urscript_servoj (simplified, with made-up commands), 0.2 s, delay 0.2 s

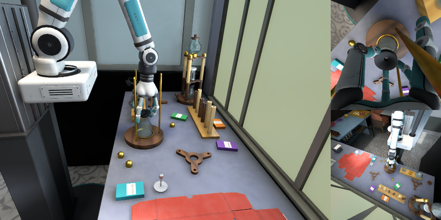R joints -4 20 139 -4 25 12, 377 16 140, -8 -3 -100, 99 -9 -8, 53, tips 0 -33 146, 97 -31 142, 20 28 146, -21 29 146, -89 -29 145. Torso joints 732. Base. Camera 298 -767 531, 20 88 -43, 98 -20 4
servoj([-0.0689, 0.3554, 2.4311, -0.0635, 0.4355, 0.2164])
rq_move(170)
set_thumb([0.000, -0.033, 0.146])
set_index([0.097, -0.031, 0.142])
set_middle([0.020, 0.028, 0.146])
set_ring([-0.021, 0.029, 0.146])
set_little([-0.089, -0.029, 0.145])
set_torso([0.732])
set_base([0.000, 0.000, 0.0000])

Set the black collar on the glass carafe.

servoj([-0.0647, 0.3625, 2.4324, -0.0654, 0.4274, 0.2142])
rq_move(194)
set_thumb([0.000, -0.022, 0.142])
set_index([0.096, -0.031, 0.142])
set_middle([0.016, 0.021, 0.143])
set_ring([-0.015, 0.021, 0.143])
set_little([-0.090, -0.029, 0.145])
set_base([0.000, 0.000, -0.0001])
